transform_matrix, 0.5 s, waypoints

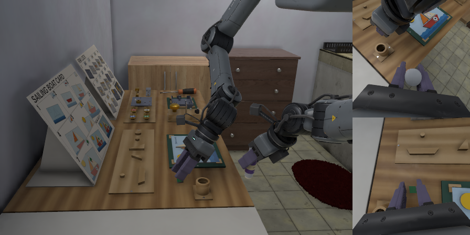R 354 4 32, 56 12 -82, 21 -98 0, 28. L 170 58 96, 36 -52 -78, -82 -57 1, 29. Base. Camera 423 813 508, -7 -93 -35, -100 6 2
right matrix: 0.800 0.208 0.563 0.354 0.171 -0.978 0.118 0.004 0.575 0.002 -0.818 0.032; gripper: 0.028
left matrix: 0.443 -0.823 0.355 0.170 -0.637 -0.568 -0.522 0.058 0.631 0.005 -0.776 0.096; gripper: 0.029
base: 0.000 0.000 0.000

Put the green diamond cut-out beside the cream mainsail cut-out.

right matrix: 0.800 0.208 0.563 0.354 0.171 -0.978 0.118 0.003 0.575 0.002 -0.818 0.019
left gripper: 0.016
